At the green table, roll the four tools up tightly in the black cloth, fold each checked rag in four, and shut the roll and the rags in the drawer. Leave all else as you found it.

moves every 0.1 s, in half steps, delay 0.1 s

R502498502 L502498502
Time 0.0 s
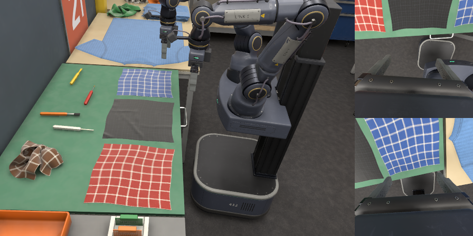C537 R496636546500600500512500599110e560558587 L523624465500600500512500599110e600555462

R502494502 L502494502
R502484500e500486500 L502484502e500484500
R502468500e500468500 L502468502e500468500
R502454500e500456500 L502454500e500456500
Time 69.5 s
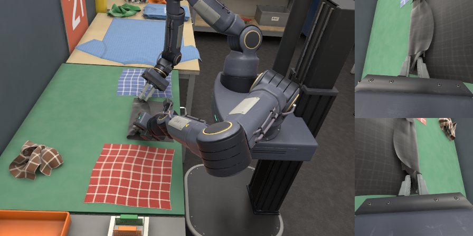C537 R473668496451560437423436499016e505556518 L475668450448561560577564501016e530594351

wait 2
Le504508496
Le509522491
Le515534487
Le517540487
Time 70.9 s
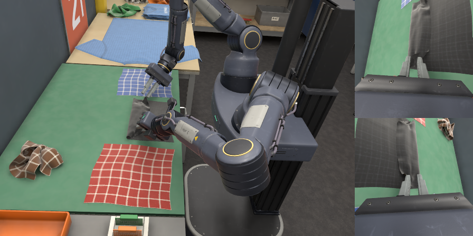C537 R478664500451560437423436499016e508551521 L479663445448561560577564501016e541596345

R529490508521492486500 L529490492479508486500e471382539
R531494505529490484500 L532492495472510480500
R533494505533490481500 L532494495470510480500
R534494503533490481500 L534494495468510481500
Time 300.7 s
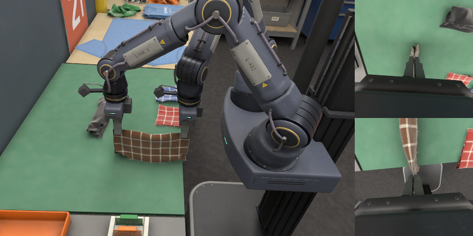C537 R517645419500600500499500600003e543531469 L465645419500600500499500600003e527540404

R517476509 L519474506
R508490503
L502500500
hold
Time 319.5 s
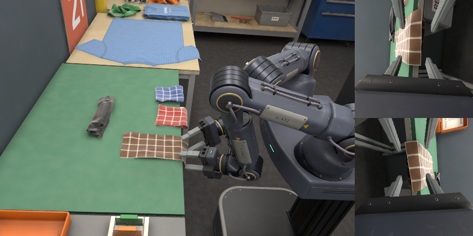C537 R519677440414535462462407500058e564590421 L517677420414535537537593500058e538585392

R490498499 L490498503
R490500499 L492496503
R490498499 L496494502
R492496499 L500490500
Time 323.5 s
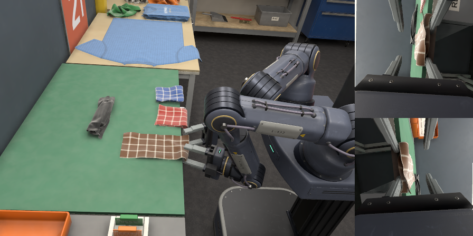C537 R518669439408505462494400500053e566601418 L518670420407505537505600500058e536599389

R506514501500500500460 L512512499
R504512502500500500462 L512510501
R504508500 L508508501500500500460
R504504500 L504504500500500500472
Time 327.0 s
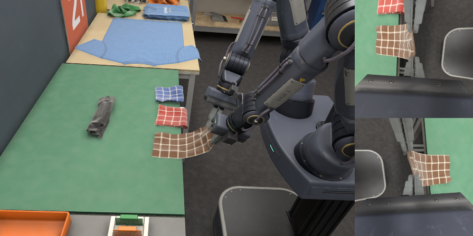C537 R539653439471588462405469500003e578529482 L541653420471588537595531501002e578532369

R486488499499500492500 L482480500499500494500
R474482502499500490500 L472474500499500492500
R470478503499500490500 L470472501499500490500
R468476499499500488500 L466470501501500488500
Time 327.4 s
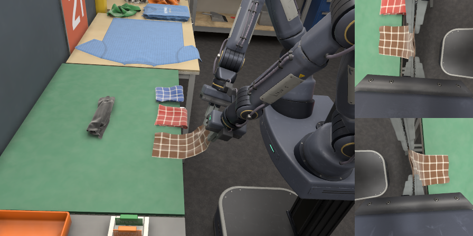C537 R534650439477590463403475500003e570537505 L536649420476590537597526500002e581530370

R468478497499498488500 L464472501501500488500
R468482499499498488500 L462476501501500488500
R466486501501500488500 L460480501499500488500e487504515
R464488501501500486500 L458482502499500488500e481508518
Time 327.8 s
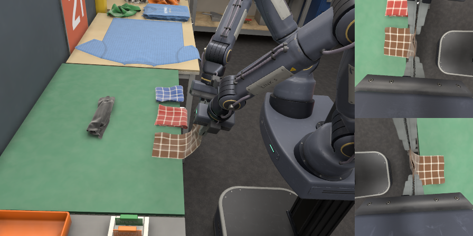C537 R527647439485591462401483499003e566544515 L528644421484591537598517501002e580530371

R464492501499500486500 L458488504501500486500
R462496501499500486500 L456494502501500486500
R462500501501500486500 L456498502501500486500
R462502503501500486500 L456500502501500486500
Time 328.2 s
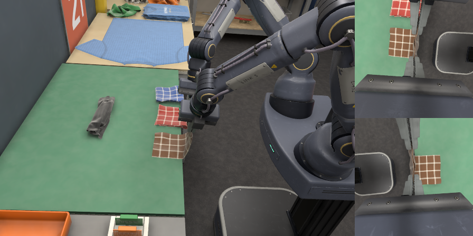C537 R519646439494592462400494499003e560552517 L519642421493593537600508500002e573534373

R464506503501500484500 L456504504501500484500
R466510503500502482500 L460510503500500482500
R466514503500502482500 L460516503500500480500
R468518503500500482500 L462520503500500480500
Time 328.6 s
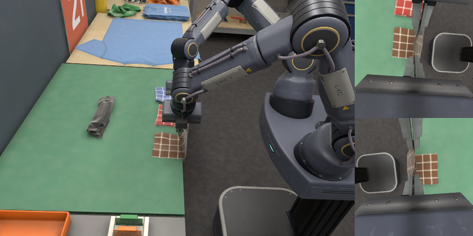C537 R512648440505593462400506500003e554560517 L510644422505593538600495500002e564541376

R470520503500500480500 L462522503500500480500
R472522502500500480500 L466524501500500482500
R474526502500500482500 L470528503500500482500
R478530502501500484500 L472534502500500482500
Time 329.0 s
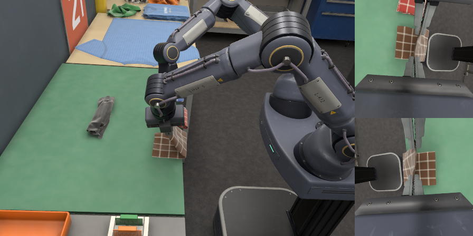C537 R505653441519591462402520500003e547570513 L502650422518591538598481500002e553552379

R480532500500500482500 L474536502498500482500
R480532500500500482500 L476538500499500484500
R482534502501500484500 L478540500501500484500
R486534501501500486500 L480540502501500484500
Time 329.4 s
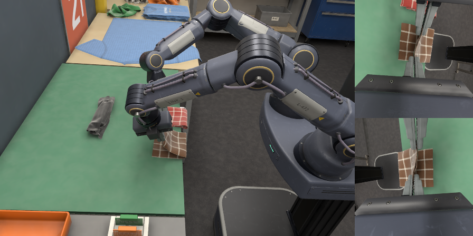C537 R501659441530588463405532500003e541580508 L497658423529588537595469500002e545565383

R490536501501500484500 L484542501501500484500
R492538501499500484500 L488544501501498486500
R494540501499500486500 L492546501501498486500
R496534500501500490500 L496538500499500490500
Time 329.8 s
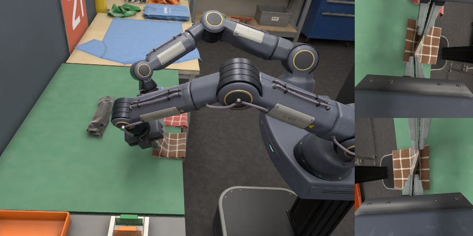C537 R499667441539584462409542499003e537590503 L494667423538584538591459500002e539580385

R498520500 L500524498499500494500
hold
hold
hold
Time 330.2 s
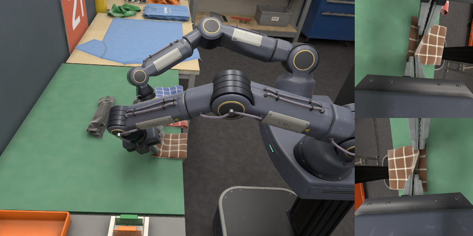C537 R498670441541583463410544500003e536592501 L493670423540583538590456501002e538584386

R502500502
R502500502500500500514 L502498500500500500515
R502498500500500500513 L502498500500500500514
R502498500
hold
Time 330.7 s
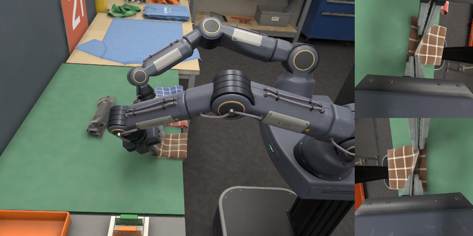C537 R498670441541583463410544500003e536592501 L493670423540583538590456500015e538584386

hold
hold
hold
hold
R498494500 L498494498500500502500
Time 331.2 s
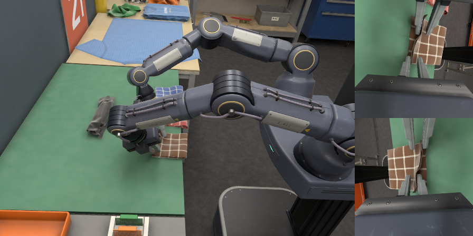C537 R498670441541583463410544500016e536593501 L493670423541583538590456501016e538584386

R484482503498500504500 L490480495499502508500
R475472508501500510500 L483468489499502514500
R473464510503500518500 L483462487498502518500
R477462512504498524500 L487460485494500523500e518442500
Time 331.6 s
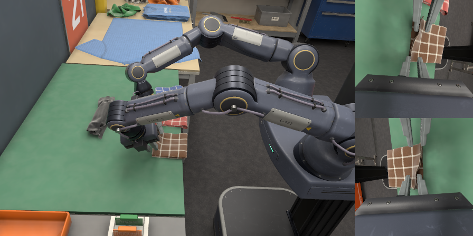C537 R493666442535586463408538500016e537589501 L490665421534587537593464500016e539579385

R483460515504498524500 L495458484494500523500
R490458519506502522500 L498456482492498521500
R496458518510506519500 L504458480491494517500
R502458520511508515500 L506460481491492515500
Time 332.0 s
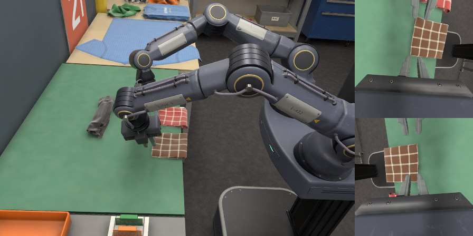C537 R491658446521592467403523502016e541578506 L489657418520593532597478503016e545565384

R504456520511510515500 L508460479489490515500
R506456522509510515500 L510460479489490513500
R508456521509510515500 L512458479489490513500
R508458523511510513500 L510458477489490513500
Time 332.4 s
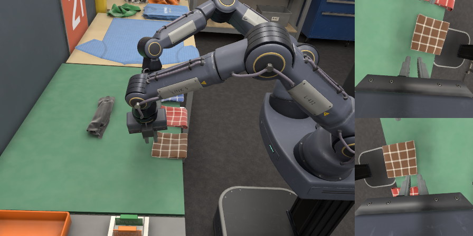C537 R491649450509596473401512511016e547567509 L491649414509596526599488511016e552553383

R506458522511510513500 L510458479489492513500
R506462520509508513500 L508466481491492511500
L507480489
R502492502502502502500 L504494496498498502500
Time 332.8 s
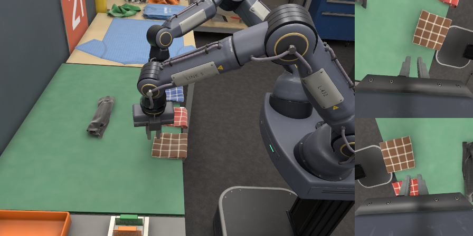C537 R492642454500598479401503516016e552558510 L492642410500598521598496517016e558545383

R500500500
hold
R515500511500498504529e507498515
R541504535501494514500
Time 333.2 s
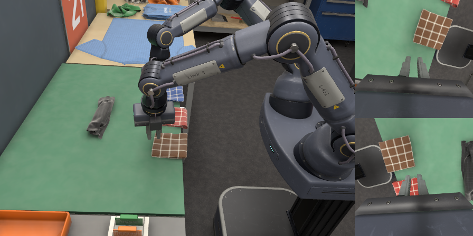C537 R493643455499598479401503516016e552558511 L492642410500598521598496517016e559545383

R565506561504492522500
R578508572504492526500
R578508572504492526500
R576510570504492524500
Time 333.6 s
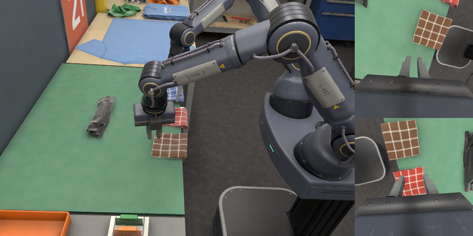C537 R507644468484597481402486511045e568547521 L492642410500598521598496517016e559545383

R576510570504490524500
R574514570504490526500 L502498500
R561516559504492522500
R541514539503496516500
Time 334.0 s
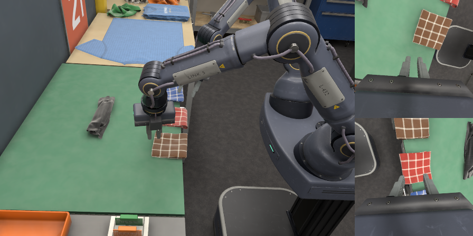C537 R521647482468593482405469504045e585538525 L492642410500598521598496517016e559545383

R520510520501498510500
R511510513501500508500
R511510515503500508500
R511508515503500508500
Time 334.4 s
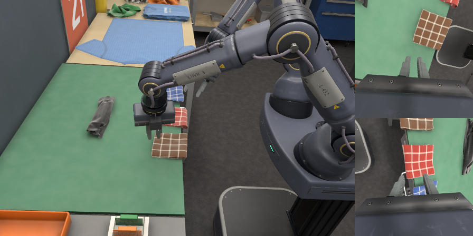C537 R524650486462591483407462503045e587535523 L492642410500598521598496517016e558545383

R511508513501500508500
R509510515501500510500e497492486
R511510515501500510500e497494488
R517514513e497506510
